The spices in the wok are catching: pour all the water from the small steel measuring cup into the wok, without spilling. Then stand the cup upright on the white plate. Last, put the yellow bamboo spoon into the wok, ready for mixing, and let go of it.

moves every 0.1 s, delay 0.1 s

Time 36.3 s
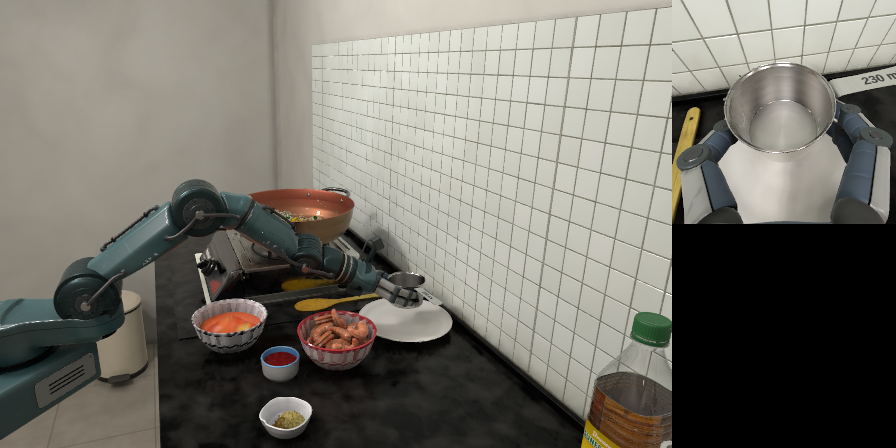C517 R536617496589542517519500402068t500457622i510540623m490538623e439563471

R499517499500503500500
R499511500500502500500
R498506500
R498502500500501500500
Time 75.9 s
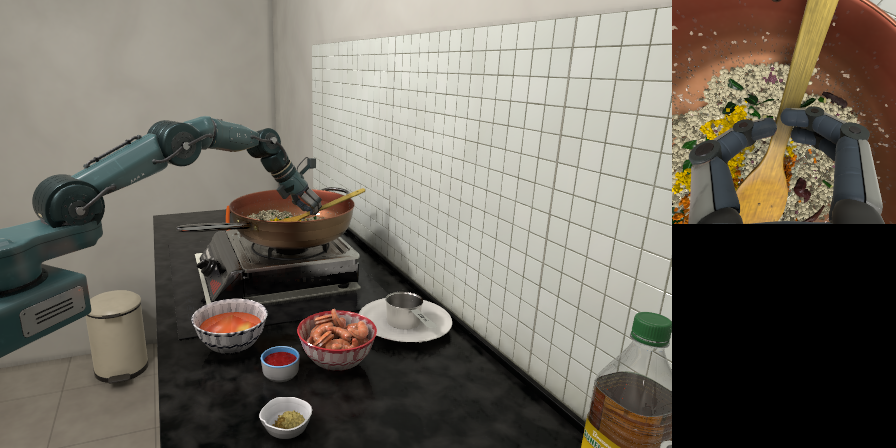C517 R485593570552582523561484423007t500487609i510504608m490512610e415540516

R500499498t500498500i500502500m500502500
Rt500496500i500504500m500504500
Rt500492500i500513501m500508500
Rt500486501i500519501m500514500
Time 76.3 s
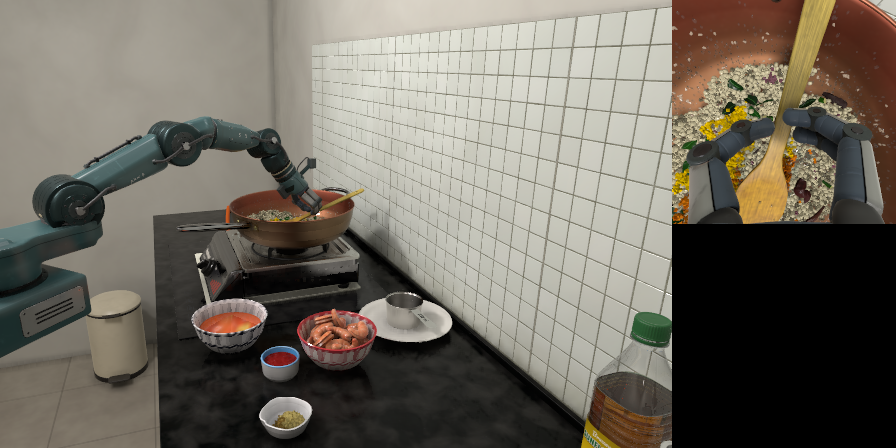C517 R486593570552582523561484423014t500483609i510508609m490515610e415540516

Rt500490501m500510500
Rt500494500i500511500
hold
hold
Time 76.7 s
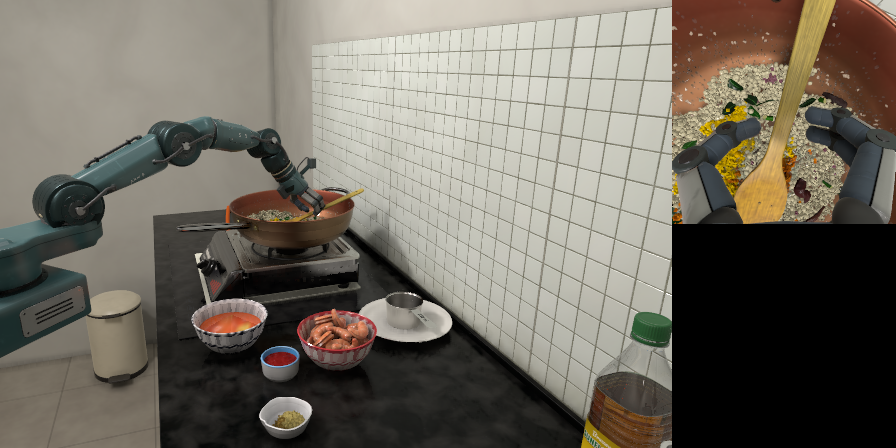C517 R486593570552582523561484423037t500473609i510524609m490525610e415540516

hold
Ri500501500
hold
Rt500498500i500503500m500503500
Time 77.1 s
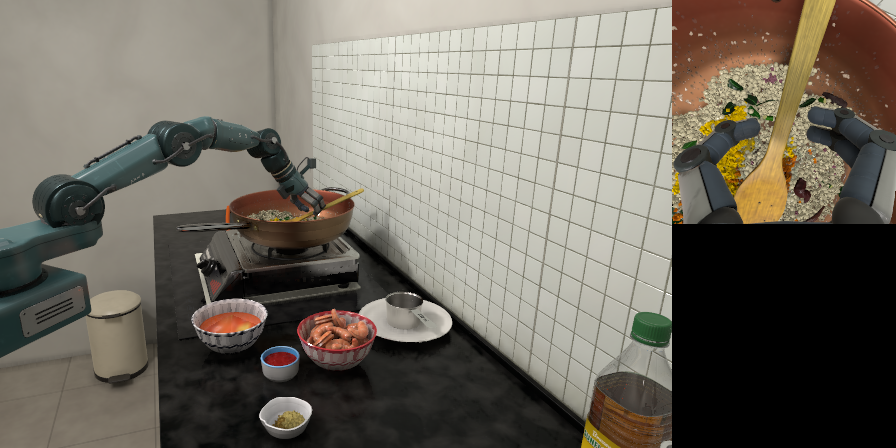C517 R486593570552582523561484423038t500473609i510525609m490525610e415540516

R498497498
R498495498i500502500
R496491497
R495487497
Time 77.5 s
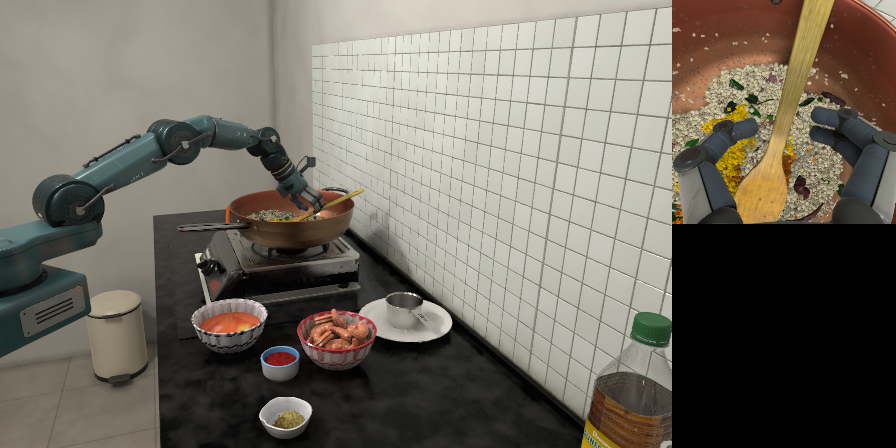C517 R485590569552582523561484423042t500472609i510528609m490528610e414538515

R492482495
R489478492t500497500i500503500m500503500
R485473488t500493505i500512510m500511510
R482471484t500489511i500511512m500511512
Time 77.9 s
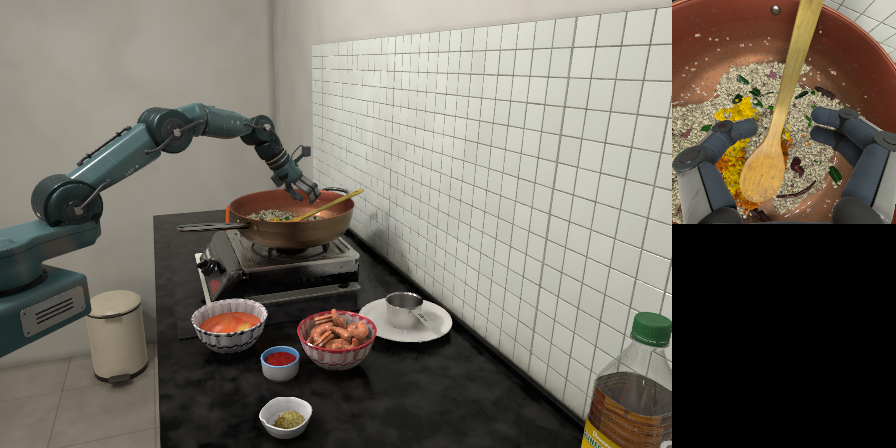C517 R481582567552582524561484423047t500469610i510531611m490531611e410530513

R478469480t500488512
R476469477t500492508i500505505m500505505
R474469474t500496503
R472469472
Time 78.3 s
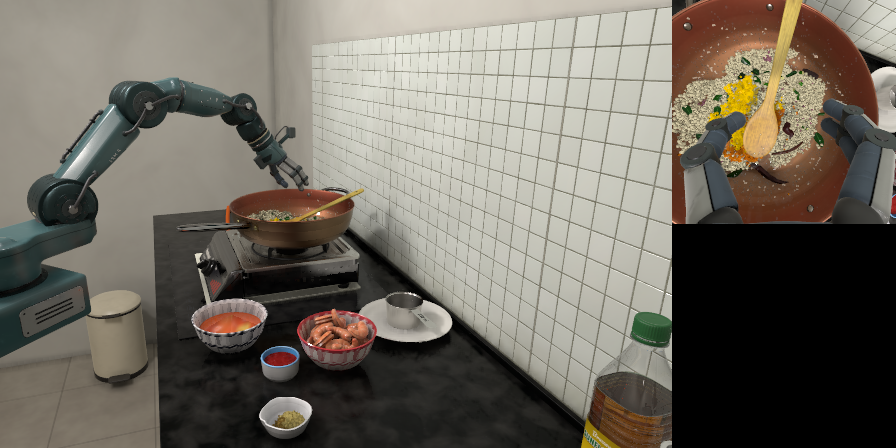C517 R471569557552582524561484423069t500458622i510541621m490541622e399516505

R474471473
R477474476
R481479480
R485484484
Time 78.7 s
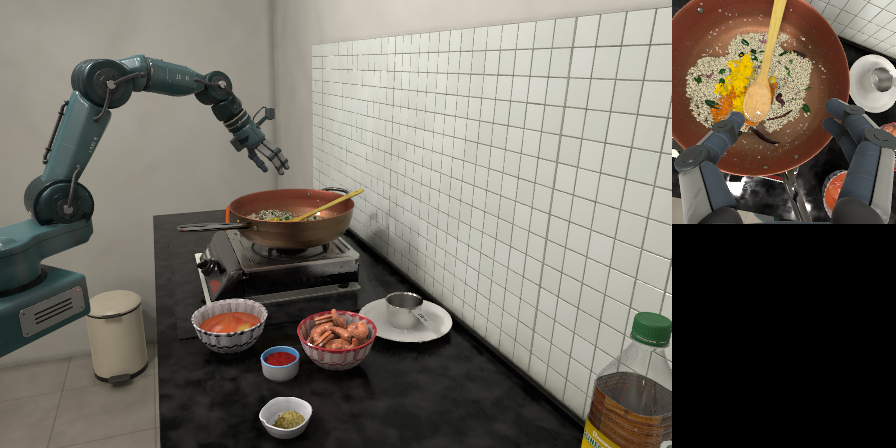C517 R461558548552582524561484423070t500457621i510542622m490542622e388508496

R491488488
R495492492
R498496496500500500500
hold
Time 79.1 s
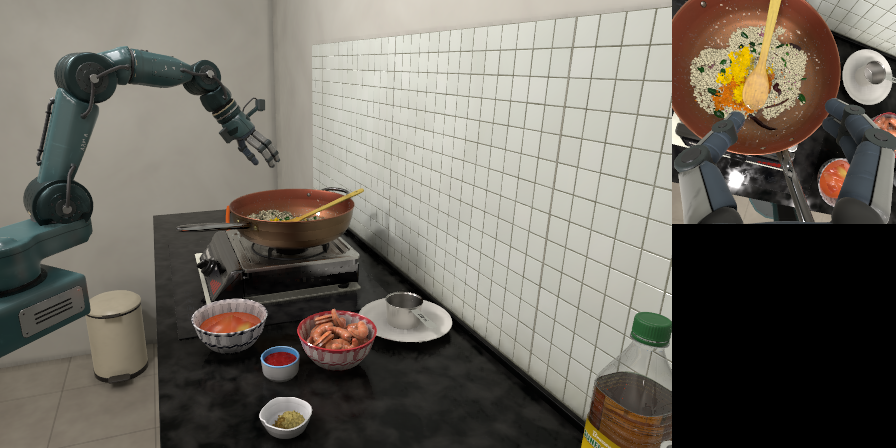C517 R458554544552582524561483423070t500457621i510542622m490542622e385507493

hold
hold
hold
hold
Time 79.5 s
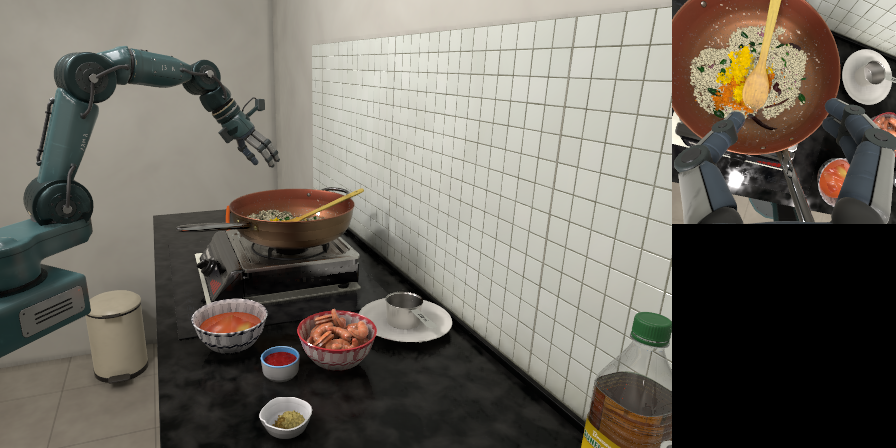C517 R458554544552582524561483423070t500457621i510542622m490542622e385507493

R501500498
hold
hold
hold
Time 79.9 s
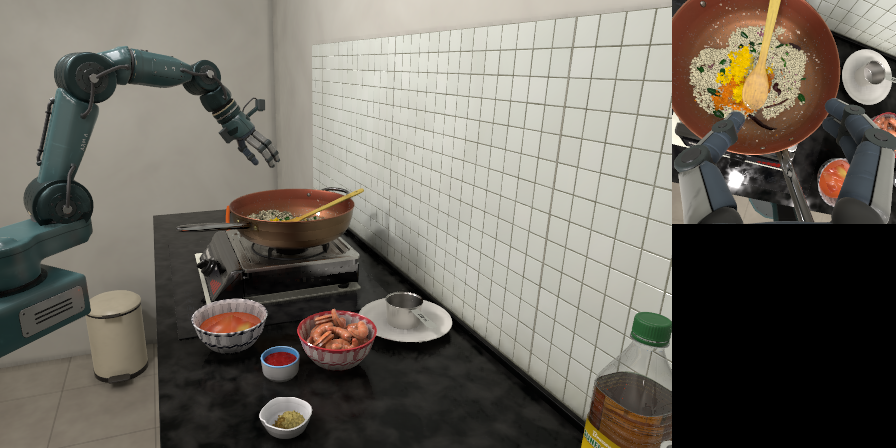C517 R458554544552582524561483423070t500457621i510542622m490542622e385507493

hold
hold
hold
hold
